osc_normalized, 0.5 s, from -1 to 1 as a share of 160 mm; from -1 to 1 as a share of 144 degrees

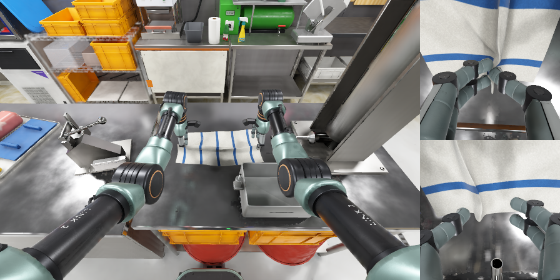R 660 -220 43, 0 0 -100, 100 2 0, 50, tips 0 -34 146, 12 33 147, -12 33 147. L 646 121 44, 0 0 -100, -100 -2 0, 0, tips 0 8 146, 12 -4 147, -12 -5 146. Base. Head 0 49. Camera 134 -1 662, 65 0 -76, 0 -100 0

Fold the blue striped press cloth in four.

[0.031, -0.002, -0.006, 0.000, 0.000, 0.000, 0.21, 0.000, 0.000, 0.000, 0.000, 0.000, 0.000, 0.000, 0.000, 0.000, 0.000, 0.000, 0.000, 0.000, 0.000, 0.000, 1.00, 0.000, 0.000, 0.000, 0.000, 0.000, 0.000, 0.000, 0.000, 0.000, 0.000, 0.000, 0.000, 0.000, 0.000]
